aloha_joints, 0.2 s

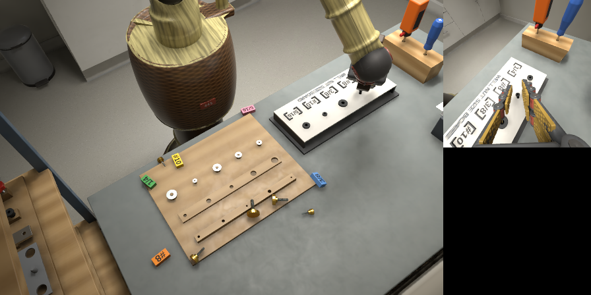R joints -26 34 22 85 45 60 44, 485 408 102, -42 48 -77, 75 66 0, 23. Torso joints 256. Base. Camera 1026 -256 891, -55 19 -81, 45 89 -9
[-0.447, 0.595, 0.380, 1.485, 0.789, 1.054, 0.763, 0.17, 0.256, 0.000, 0.000, 0.000]

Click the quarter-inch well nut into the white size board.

[-0.523, 0.541, 0.365, 1.523, 0.630, 0.930, 0.918, 0.17, 0.256, 0.000, 0.000, 0.000]
